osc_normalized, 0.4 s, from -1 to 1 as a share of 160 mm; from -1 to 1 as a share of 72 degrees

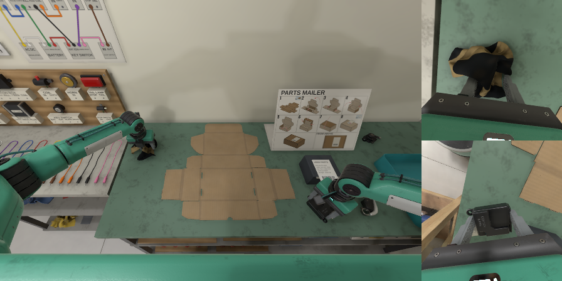R 369 -405 74, 1 0 -100, 86 51 1, 71. L 677 315 33, 17 1 -99, 6 -100 0, 49. Base. Head 0 50. Camera 132 -1 738, 64 0 -77, 0 -100 0

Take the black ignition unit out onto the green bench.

[-0.003, -0.006, -0.220, 0.000, 0.000, 0.000, -0.12, -0.001, 0.002, -0.003, 0.000, 0.000, 0.000, 0.10, 0.000, 0.000, 0.000, 0.000, 0.000]
